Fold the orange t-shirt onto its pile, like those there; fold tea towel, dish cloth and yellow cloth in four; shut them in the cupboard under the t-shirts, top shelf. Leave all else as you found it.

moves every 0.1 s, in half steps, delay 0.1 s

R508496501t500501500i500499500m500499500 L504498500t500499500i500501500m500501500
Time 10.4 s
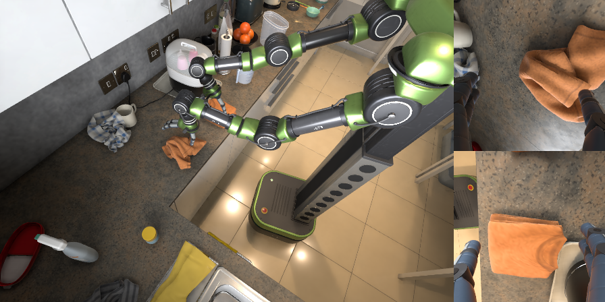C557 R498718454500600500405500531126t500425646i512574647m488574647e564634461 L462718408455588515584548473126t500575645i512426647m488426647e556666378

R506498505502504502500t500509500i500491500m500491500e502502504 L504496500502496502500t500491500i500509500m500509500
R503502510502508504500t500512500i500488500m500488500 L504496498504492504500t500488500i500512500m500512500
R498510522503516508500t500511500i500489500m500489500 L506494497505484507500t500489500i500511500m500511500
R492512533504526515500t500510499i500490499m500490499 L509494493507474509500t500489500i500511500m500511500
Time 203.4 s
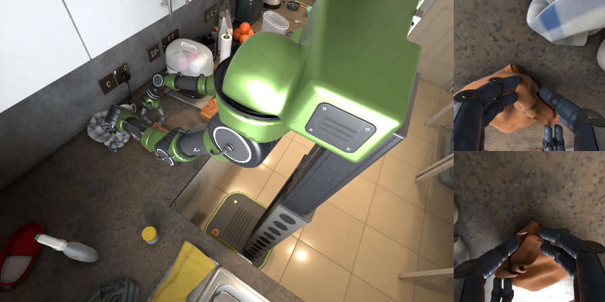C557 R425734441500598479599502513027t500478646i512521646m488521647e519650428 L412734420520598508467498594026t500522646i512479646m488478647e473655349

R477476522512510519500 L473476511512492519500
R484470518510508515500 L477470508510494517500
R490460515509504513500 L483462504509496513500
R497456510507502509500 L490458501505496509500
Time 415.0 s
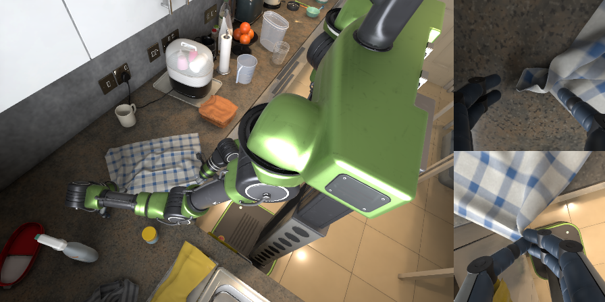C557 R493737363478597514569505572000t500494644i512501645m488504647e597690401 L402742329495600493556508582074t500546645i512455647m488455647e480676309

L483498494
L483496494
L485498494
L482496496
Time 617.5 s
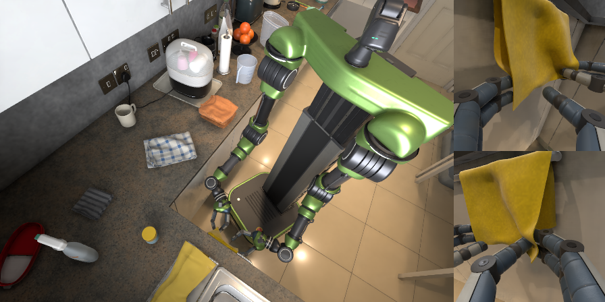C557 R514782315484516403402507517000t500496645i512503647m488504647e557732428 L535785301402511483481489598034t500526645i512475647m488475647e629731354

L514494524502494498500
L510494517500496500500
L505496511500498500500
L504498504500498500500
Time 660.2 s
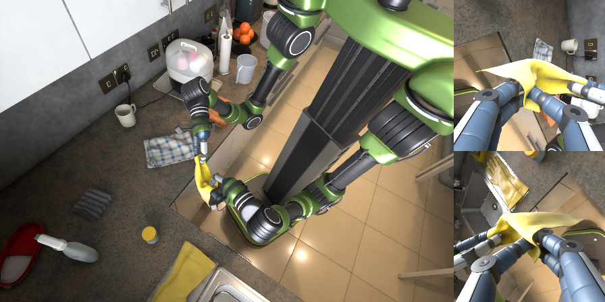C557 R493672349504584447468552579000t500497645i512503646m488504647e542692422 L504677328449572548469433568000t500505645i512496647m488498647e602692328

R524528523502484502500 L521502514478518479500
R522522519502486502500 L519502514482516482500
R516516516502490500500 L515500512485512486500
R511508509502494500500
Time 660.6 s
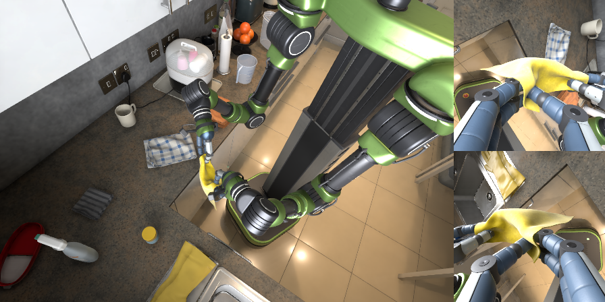C557 R497677353509585448460550577000t500497645i512503646m488504647e545693425 L507678331464583542470447579000t500504645i512496647m488498647e596691326

R506504505
hold
hold
hold
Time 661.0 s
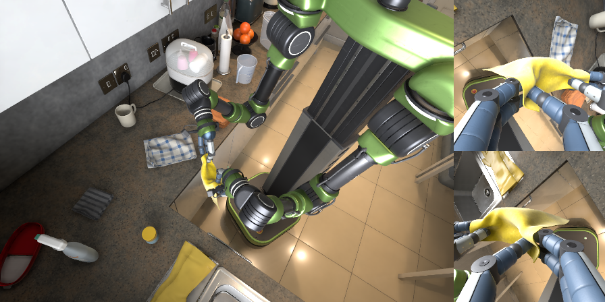C557 R498678354510586449458550576000t500497645i512503646m488504647e546693425 L508678331468586540470450582000t500504645i512496647m488498647e594690326

hold
hold
hold
hold
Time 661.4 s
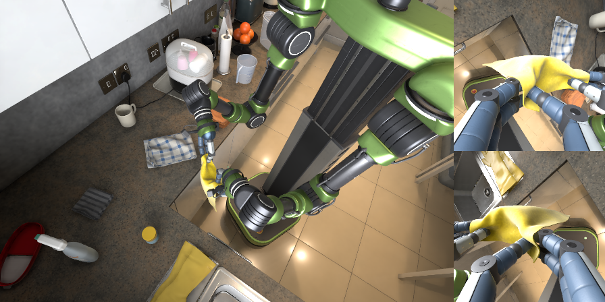C557 R498678354510586449458550576000t500497645i512503646m488504647e546693425 L508678331468586540470450582000t500504645i512496647m488498647e594690326

hold
hold
hold
hold
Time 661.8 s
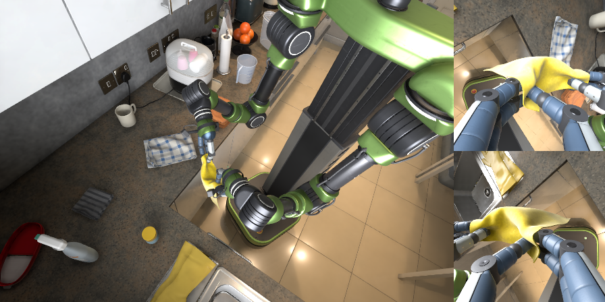C557 R498678354510586449458550576000t500497645i512503646m488504647e546693425 L508678331468586541470450582000t500504645i512496647m488498647e594690326

hold
hold
hold
hold
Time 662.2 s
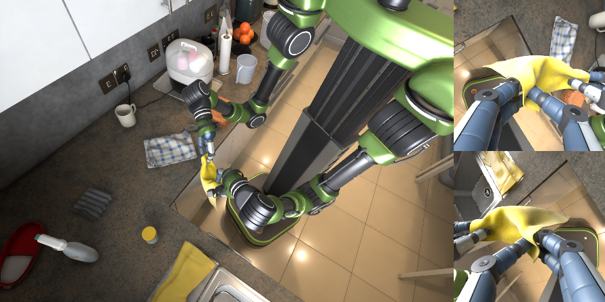C557 R498678354510586449458550576000t500497645i512503646m488504647e546693425 L508678331468586541470450582000t500504645i512496647m488498647e594690326

B501500499
B507503491
B518508478
L498500498500500498500 B530514463
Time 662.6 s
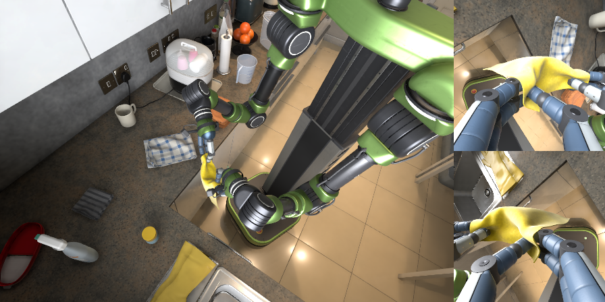C557 R498678355509586449459550576000t500497645i512503646m488504647e546693425 L508678332468586541471450582000t500504645i512496647m488498647e593690325

B540518451
B547520443
B552522438
B553522436
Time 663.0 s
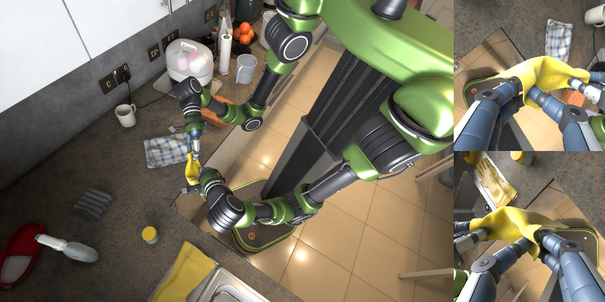C557 R483678356502586448469550581000t500497645i512503646m488504647e540693419 L490678331474586545482450585000t500504645i512496647m488498647e573690313

B550521438
B544518444
B536515454
B526511467
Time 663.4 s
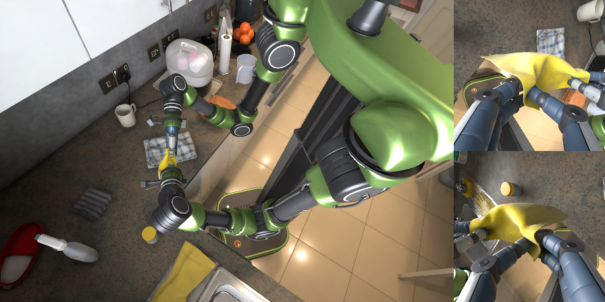C557 R463679360494586449485550585000t500497645i512503646m488504647e532693412 L465679334483586549497450587000t500504645i512496647m488498647e545690303

B514507482
hold
hold
hold
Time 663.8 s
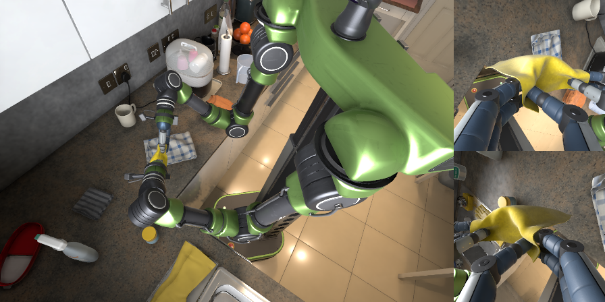C557 R457679363490586450490550586000t500497645i512503646m488504647e529693410 L457678338487586550503450587000t500504645i512496647m488498647e535690300

hold
hold
hold
hold
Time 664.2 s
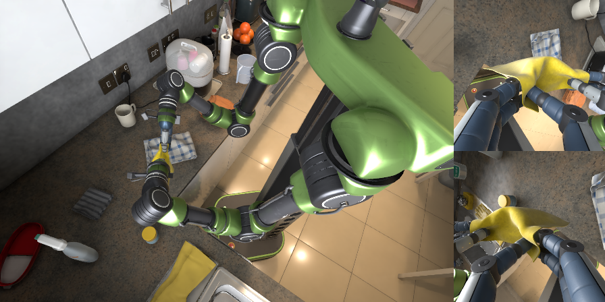C557 R458678363490586449490550586000t500497645i512503646m488504647e529693410 L458678338486586549503451587000t500504645i512496647m488498647e535690300

hold
hold
hold
hold
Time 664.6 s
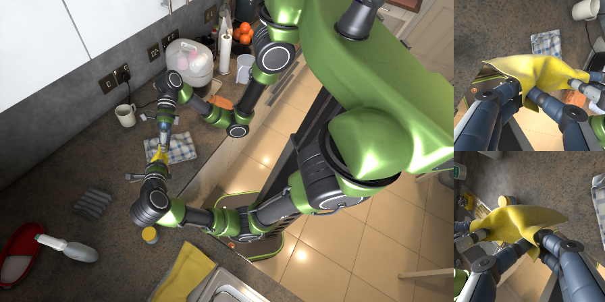C557 R457678363490586449490550586000t500497645i512503646m488504647e529693410 L458678338486586549503450587000t500504645i512496647m488498647e535690300

hold
hold
hold
hold
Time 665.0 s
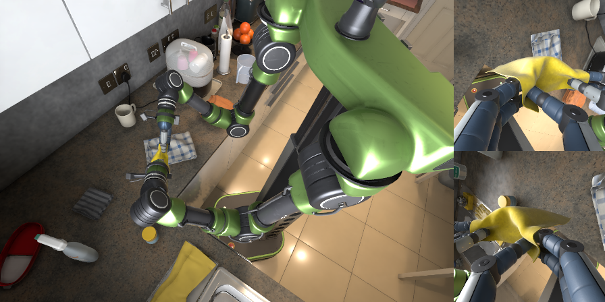C557 R457679363490586449490550586000t500497645i512503646m488504647e529693410 L458678338486586549503450587000t500504645i512496647m488498647e535690300

hold
hold
hold
hold
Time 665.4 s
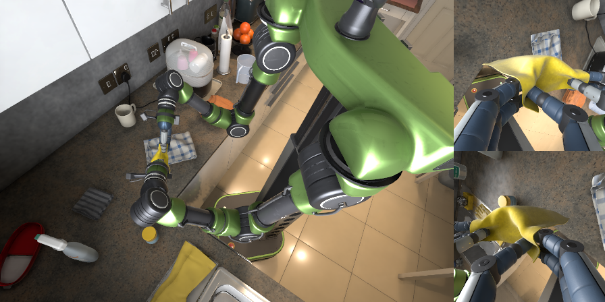C557 R457678363490586449490550586000t500497645i512503646m488504647e529693410 L458678338486586549503450587000t500504645i512496647m488498647e535690300

hold
hold
hold
hold
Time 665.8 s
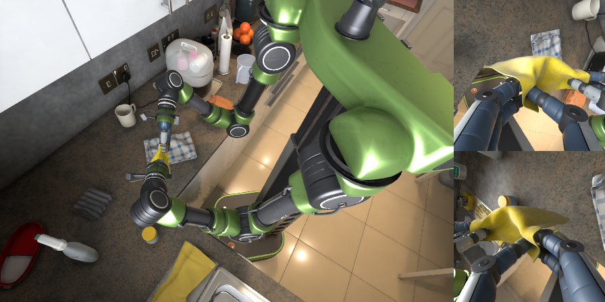C557 R457678363490586449490550586000t500497645i512503646m488504647e529693410 L458678338486586549503450587000t500504645i512496647m488498647e535690300

hold
hold
hold
hold
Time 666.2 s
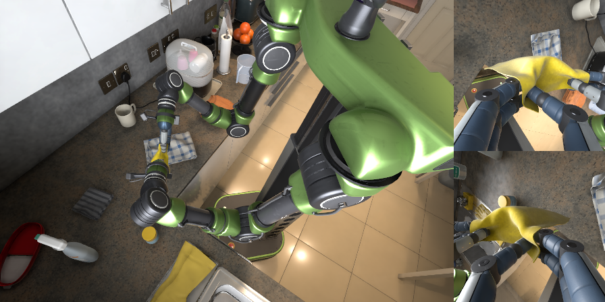C557 R457678363490586449490550586000t500497645i512503646m488504647e529693410 L458678338486586549503450587000t500504645i512496647m488498647e535690300

R500506500 L500506500
R498514500 L498516500
R494526501 L494528501
R490534501 L492538501
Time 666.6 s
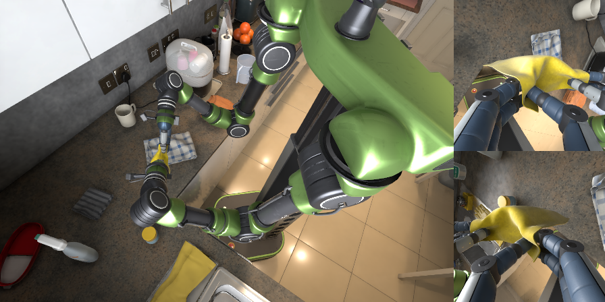C557 R457680363490586449490550586000t500497645i512503646m488504647e529693410 L458679338486586549503450587000t500504645i512496647m488498647e535690300

R488540503 L488544501
R486542502 L488546501
R484540502 L484544500500500502500
R480538500500500502500 L480540500
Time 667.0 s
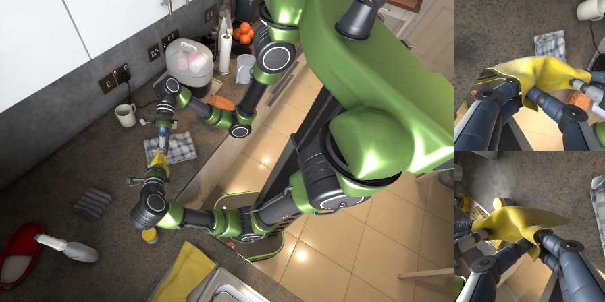C557 R455686363490586449490550586000t500497645i512503646m488504647e531694410 L455687338486586550503450587000t500504645i512496647m488498647e537691300

R474536499 L474538499
R470532499502500504500 L470534499500500502500
R466530500 L468530498
R464528500 L464528498500500504500
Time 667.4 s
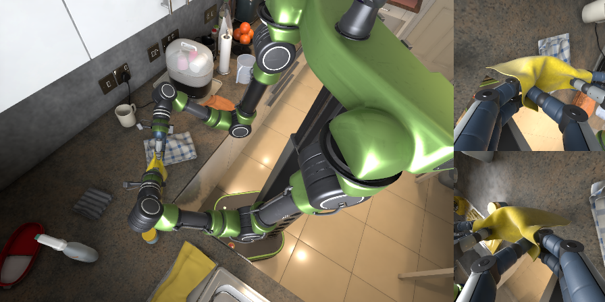C557 R450693363490586449489550586000t500497645i512503646m488504647e531694410 L451694338486586550504450587000t500504645i512496647m488498647e537691300

R464528500500502504500 L462526498
R464528498 L462528498497500506500
R464528498501500506500 L464528498
R464528498 L464528498497500506500
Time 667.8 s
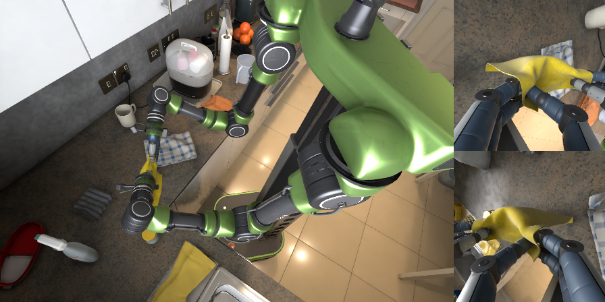C557 R443698363488585450489549586000t500497645i512503646m488504647e527693410 L444699337484586549505451587000t500504645i512497647m488498647e533689300

R464528498501500506500 L462528498499500506500
R464528498501502506500 L462528500499500506500
R466530498501502506500 L462528500497500506500
R466530500501502506500 L464528500497500506500
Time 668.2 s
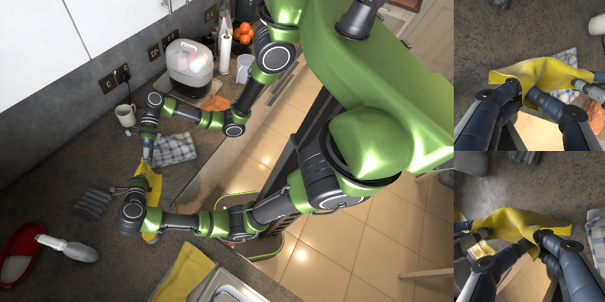C557 R436704363485585450487548587000t500497645i512503646m488504647e524692410 L437705337482585549506452587000t500504645i512497647m488498647e529688300

R466532500501500506500 L466528498497500506500
R466530500501500506500 L466528498499498506500t500472482
R466532498501500506500 L466530498497498506500
R466532498501502506500 L466532498497500506500
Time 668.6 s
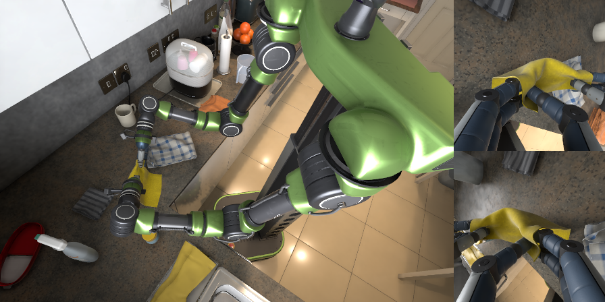C557 R429710362482585451486547587000t500497645i512503646m488504647e520691410 L430710337479585548507453588000t500504645i512497647m488498647e525686300

R466532498 L466530498497500506500
R468532498502500504500 L468532498499500506500
R472534499 L472532499
R480536500 L478534500
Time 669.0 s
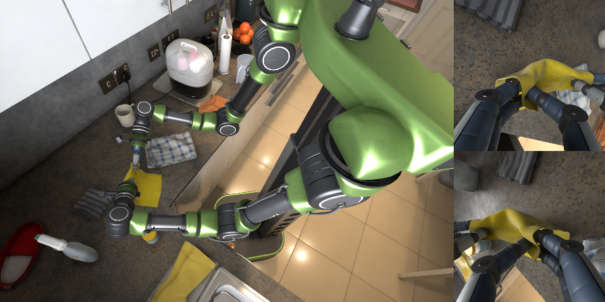C557 R423716362480585452485546587000t500497645i512503646m488504647e517690410 L423716337476585547509454588000t500504645i512497647m488498647e521684300

R490536501498500500500 L488534499502500500500
R500536500496500498500 L498534500502500496500
R512532501497500494500 L512532499505500494500
R524530501497500492500 L524530499505500492500
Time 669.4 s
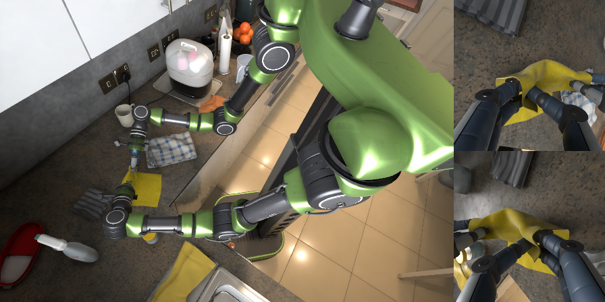C557 R420722362480585451484547587000t500497645i512503646m488504647e515690410 L420723337476585548509453588000t500504645i512497647m488498647e518683300

R536526502495500489500 L534528500505502490500
R542524501493500489500 L540524500507502489500
R544522501493498489500 L544520501507502489500
R544522503495498489500 L546520501507500489500
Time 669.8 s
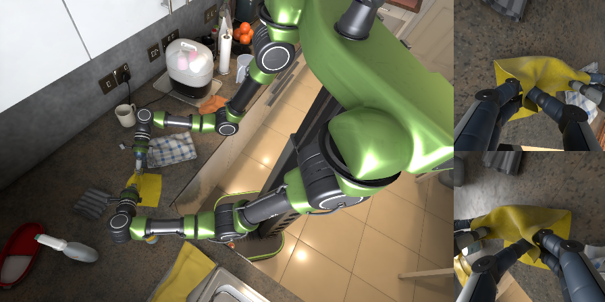C557 R425728362485584448487550585000t500497645i512503646m488504647e518691410 L425728337482584551506450586000t500504645i512497647m488498647e520684299

R546522503495498487500 L546522501505500489500
R544522503495500487500 L542522501505502489500
R536518502495500489500 L536520500505502490500
R526514501497500494500 L526514499
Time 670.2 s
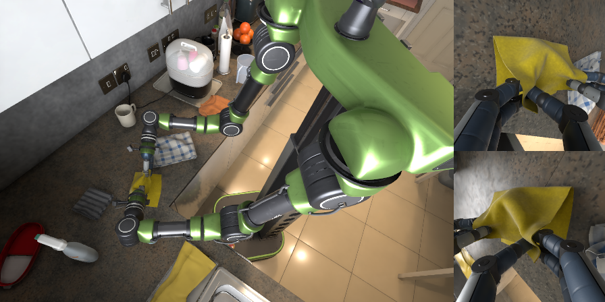C557 R433732363492583445490554584000t500497645i512503646m488504647e522692410 L433732337488583554503446584000t500504645i512496647m488498647e525686299

R516506500 L518508500502500496500
R510502499498500498500
hold
hold
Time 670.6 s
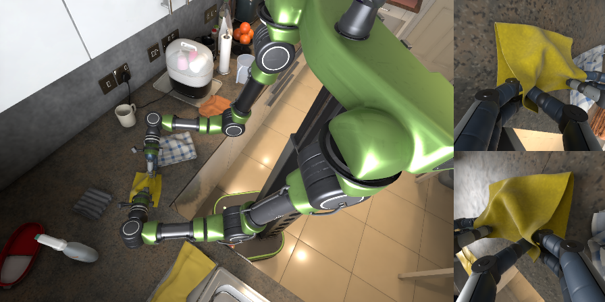C557 R436734363494583444492555583000t500497645i512503646m488504647e524692411 L436734337490583555502444583000t500504645i512496647m488498647e527687299

hold
hold
R502502500 L504500500
R504504500498500500500 L506504501502500500500
R508510501496500498500 L508508499504500498500
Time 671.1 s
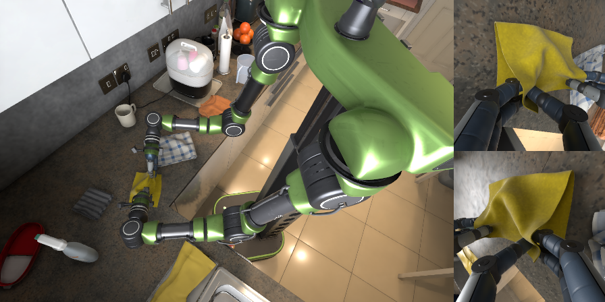C557 R436734363495583444492556583000t500497645i512503646m488504647e524692411 L436734337490583556502444583000t500504645i512496647m488498647e527687299

R512512501494500497500 L510512499506500497500
R514516502494498497500 L512514497506502497500
R512514503494498497500 L514514498
R512514503 L514514498506500499500
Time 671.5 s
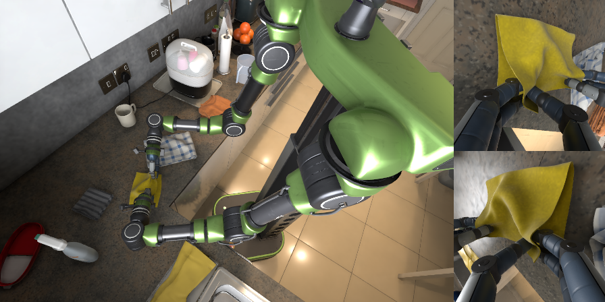C557 R438736363496581441493559581000t500497645i512503646m488504647e525693411 L438736337492581558501441581000t500504645i512496647m488498647e527687299

R512514503496500498500 L514514500506500499500
R512512501496500498500 L510510499
R508508501496500498500 L508508499502500498500
R506504501 L506504499502500498500
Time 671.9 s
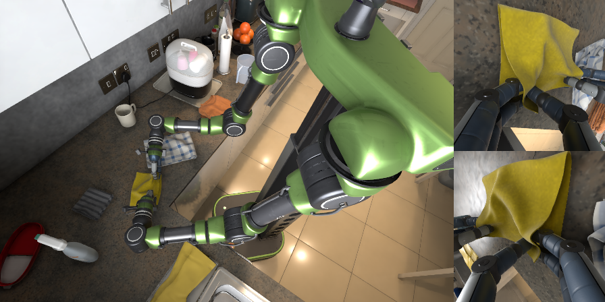C557 R439739363498579439493561579000t500497645i512503646m488504647e525693411 L440739337493579561501439579000t500504645i512496647m488498647e528687298

hold
R502500500 L502498500
hold
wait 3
R502498502t500524485i500481489m500479488 L502498498t500476484i500520488m500521487
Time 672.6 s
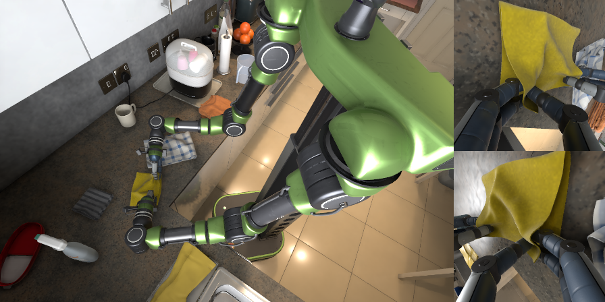C557 R440740363498579439494561579000t500497645i512503646m488504647e525693411 L440739337493579562500438579000t500504645i512496647m488498647e528687298

R504498504502500500500t500508493i500495495m500493494 L503498494498500500500t500491493i500506494m500506494
R503496508t500489499i500511499m500509498 L503498490496500500500t500510499i500490499m500488499
R503496510504500500500t500483501i500516500m500515499 L505498489494500499500t500517501i500484500m500483500
R502496514506500501500t500481503i500518502m500517501 L506498487494500499500t500519502i500482501m500481501
R504498515506500501500t500489501i500511501m500511501 L506498487494500499500t500511502i500489501m500488501
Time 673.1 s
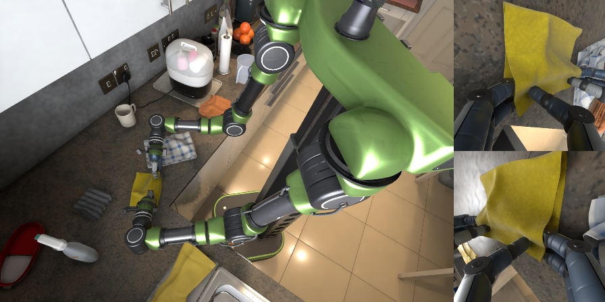C557 R440739365498580440493560580005t500488644i512511645m488511645e525693411 L440739336494580560500440580005t500512644i512489646m488490646e528687298

R504498515506500501500t500496501i500504501m500504501 L506498487494500501500t500503500i500496500m500496500
R503496512506500501500 L504498486494500501500
R503496510t500501500i500499500m500499500 L503498488t500499500i500501500m500501500
R503496508504500500500 L503496490496500500500
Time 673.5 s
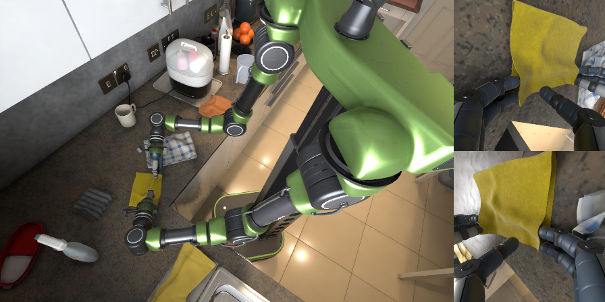C557 R440739367498582443493557582026t500478646i512521647m488521647e526693412 L441739333493582557500443582025t500522645i512479646m488479646e529688298

R501492508506502501500 L503490492494500499500
R499482510510502501500 L503482490490500501500
R497470512516502504500 L501470488484498502500
R497458512518500504500 L499458488482498502500
